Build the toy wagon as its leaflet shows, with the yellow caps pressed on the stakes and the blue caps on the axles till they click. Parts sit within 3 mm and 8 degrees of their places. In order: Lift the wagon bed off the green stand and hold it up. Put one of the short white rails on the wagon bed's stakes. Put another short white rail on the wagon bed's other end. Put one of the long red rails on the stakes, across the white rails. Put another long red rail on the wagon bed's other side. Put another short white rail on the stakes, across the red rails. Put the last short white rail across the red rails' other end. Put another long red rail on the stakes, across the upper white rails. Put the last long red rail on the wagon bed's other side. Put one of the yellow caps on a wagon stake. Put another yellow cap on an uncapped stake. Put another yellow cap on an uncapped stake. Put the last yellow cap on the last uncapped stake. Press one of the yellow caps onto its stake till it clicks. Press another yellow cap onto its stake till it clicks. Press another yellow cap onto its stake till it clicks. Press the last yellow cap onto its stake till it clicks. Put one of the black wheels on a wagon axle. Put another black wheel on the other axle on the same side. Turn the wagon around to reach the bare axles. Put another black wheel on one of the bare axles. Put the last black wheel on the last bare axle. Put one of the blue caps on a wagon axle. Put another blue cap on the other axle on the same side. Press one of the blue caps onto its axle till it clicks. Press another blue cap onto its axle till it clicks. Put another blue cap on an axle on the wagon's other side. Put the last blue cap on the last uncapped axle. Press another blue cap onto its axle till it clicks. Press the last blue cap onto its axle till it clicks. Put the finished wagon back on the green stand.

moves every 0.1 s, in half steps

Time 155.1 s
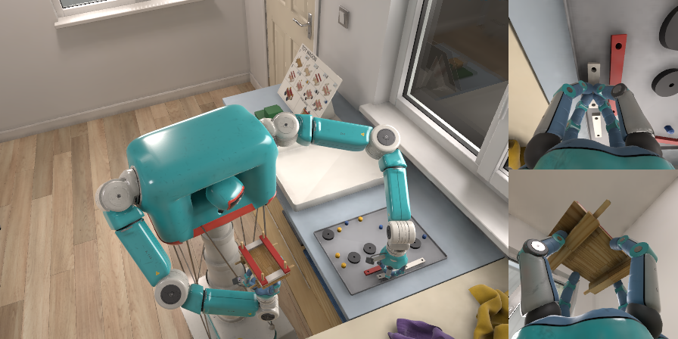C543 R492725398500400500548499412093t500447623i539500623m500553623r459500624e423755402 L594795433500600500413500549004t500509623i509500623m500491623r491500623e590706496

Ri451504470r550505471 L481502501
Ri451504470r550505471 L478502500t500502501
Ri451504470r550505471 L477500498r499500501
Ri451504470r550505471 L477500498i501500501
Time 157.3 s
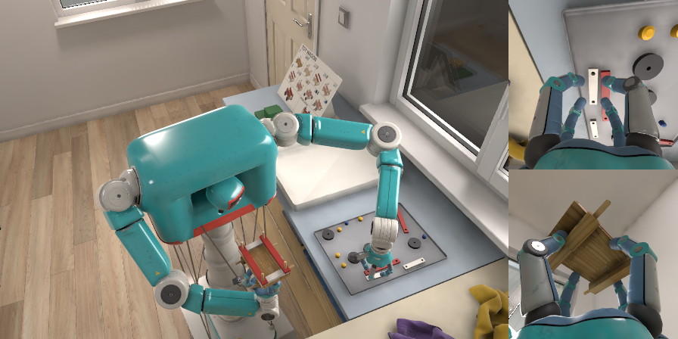C543 R492726398500400500548499412093t500447623i539500623m500553623r459500624e423755402 L580789431500600500413500550037t500525623i526500623m500475623r474500623e590703496

Ri451504470r550505471
Ri451504470r550505471
Ri451504470r550505471
Ri451504470r550505471
Ri451504470r550505471
Ri451504470r550505471
Ri451504470r550505471
Ri451504470r550505471 L501500502t500495500i496500500m500504500r505500500
Ri451504470r550505471 L507504503t500488500i488500500m500512500r512500500
Ri451504470r550505471 L513510506t500488500r512500500
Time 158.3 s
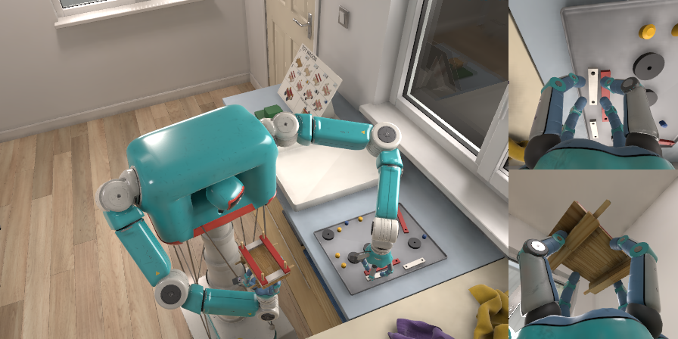C543 R492726398500400500548499412093t500447623i539500623m500553623r459500624e423755402 L581790431500600500413500550029t500521623i522500623m500478623r478500624e590703496

Ri451504470r550505471 L516512506t500489500i488500500m500512500r512500500
Ri451505470r550505471 L515514504i494500500m500506500r506500500
Ri451505470r550505471 L511512505i495500500m500505500r505500500
Ri451505470r550505471 L505510504t500495498i494500497m500506497r507500497
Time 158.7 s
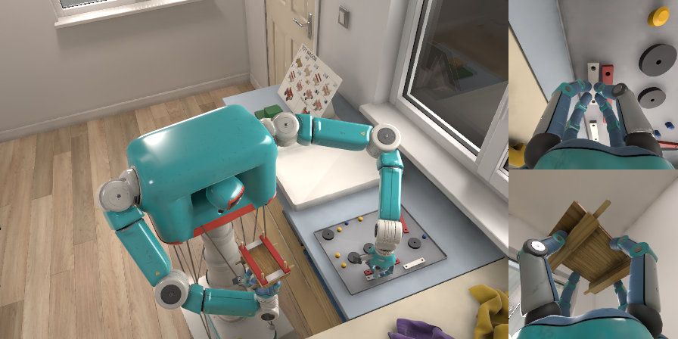C543 R492726398500400500548499412093t500447623i539500623m500553623r459500624e423755402 L584793432500600500413500550008t500510624i512500624m500489624r488500624e590705496

Ri451505470r550505471 L503510501t500499500i498500500m500502500r502500500
Ri451505470r550505471 L500508500i499500500r501500500
Rt500540492i451505470r550505471 Lm500499501
Ri451505470r550505471 L499500503t500501500
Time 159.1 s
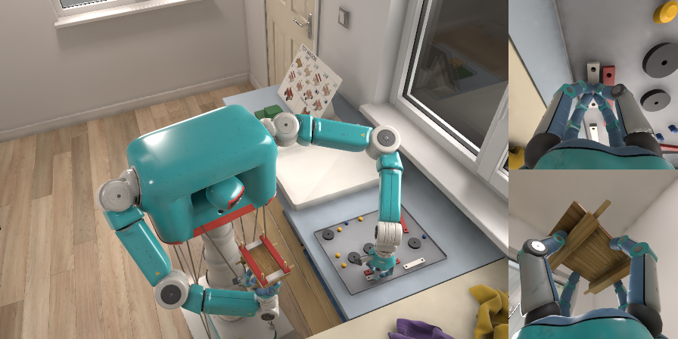C543 R492726398500400500548499412093t500447623i539500623m500553623r459500624e423755402 L584795432500600500413500550005t500509623i510500623m500490623r491500623e589706496

Ri451505470r550505471
Ri451505469r550505470
Ri451505469r550505470 Lr499500500
Ri451505469r550505470
Ri451505469r550505470
Ri451505469r550505470 Lr499500500
Ri451505469r550505470 L497500499
Ri451505469r550505470 L491500497
Ri451505469r550505470 L483500492t500501500
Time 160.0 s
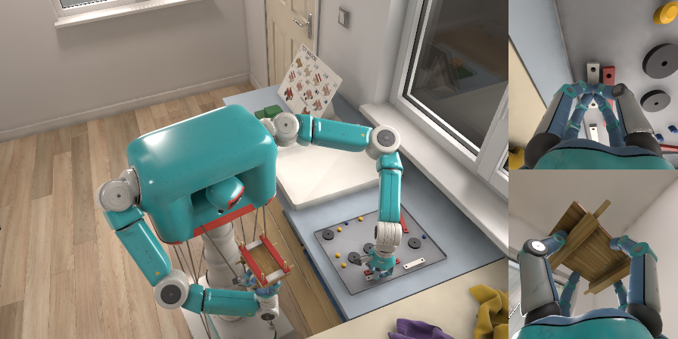C543 R492725398500400500548499412093t500447623i539500623m500553623r459500624e423755402 L584795432500600500413500549005t500509623i509500623m500491623r490500623e589706495

Ri451505469r550505470 L479500490
Ri451505469r550505470 L476500489
Ri451505469r550505470 L476500489m500499500
Ri451505469r550505470 L479500490r501500500
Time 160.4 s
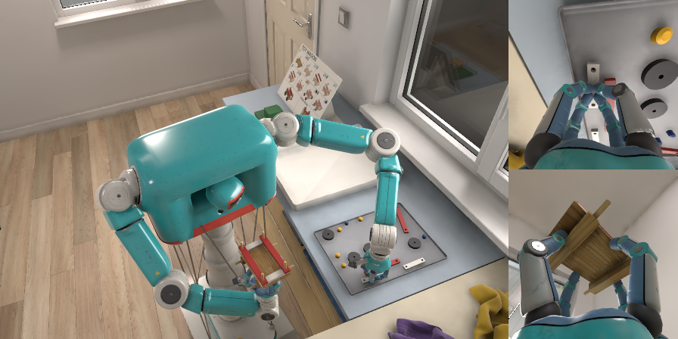C543 R492726398500400500548499412093t500447623i539500623m500553623r459500624e423755402 L579795430500600500413500549006t500510623i509500623m500491623r490500623e589707493

Ri451505469r550505470 L479500490
Ri451505469r550505470 L477500491
Ri451505469r550505470 L477500491t500501501i501500501
Ri451505469r550505470 L479500490
